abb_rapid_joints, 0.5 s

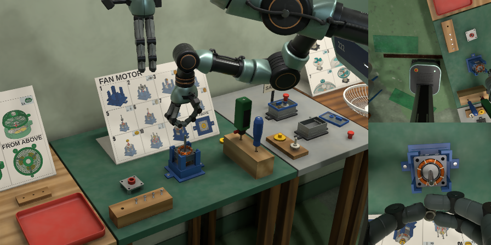R joints 12 19 95 18 -106 -19, 481 -343 168, 1 -1 -100, 94 35 1, 3, tips 0 -13 130, 12 3 128, -12 11 132. L joints 95 -23 21 2 -115 115, 639 -14 555, 0 -1 -100, 1 -100 1, 126, tips 0 75 145, 12 -74 147, -12 -74 147. Torso joints 918. Base. Camera 744 1022 964, -17 -85 -49, -98 18 1
T_ROB_R: MoveAbsJ [12.3,18.5,95.3,18.2,-106.3,-19.1], vmax, fine, tool0;
T_ROB_R: g_MoveTo 2.6;
T_ROB_R: Set_thumb [0.0,-12.6,129.7];
T_ROB_R: Set_index [11.5,2.9,128.3];
T_ROB_R: Set_middle [-11.5,11.4,131.5];
T_ROB_L: MoveAbsJ [95.2,-23.4,20.6,2.5,-114.8,115.1], vmax, fine, tool0;
T_ROB_L: g_MoveTo 126.1;
T_ROB_L: Set_thumb [0.0,75.1,145.5];
T_ROB_L: Set_index [11.5,-74.0,146.6];
T_ROB_L: Set_middle [-11.5,-74.0,146.5];
Set_torso [918.4];
Set_base [0.0,0.0,0.0];

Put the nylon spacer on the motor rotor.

T_ROB_R: MoveAbsJ [12.5,17.3,93.1,17.4,-105.2,-19.6], vmax, fine, tool0;
T_ROB_R: g_MoveTo 0.0;
T_ROB_R: Set_thumb [0.0,-6.8,125.7];
T_ROB_R: Set_index [11.5,2.8,128.3];
T_ROB_R: Set_middle [-11.5,2.1,126.9];
T_ROB_L: MoveAbsJ [95.2,-23.4,20.5,2.5,-114.7,115.1], vmax, fine, tool0;
